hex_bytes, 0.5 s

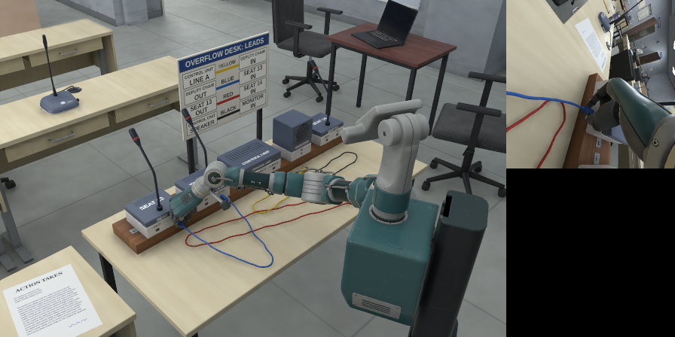R -238 1062 1297, -24 93 28, -81 -3 -58, 2, tips 14 34 124, 16 57 125, 6 45 63, -10 43 56, -22 42 51. Base. Camera 1128, 0 55 84, 100 0 0

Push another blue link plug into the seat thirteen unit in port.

7DB7F680D800800800FFF8278DE75A83773073D800800800800800800800800800800800800
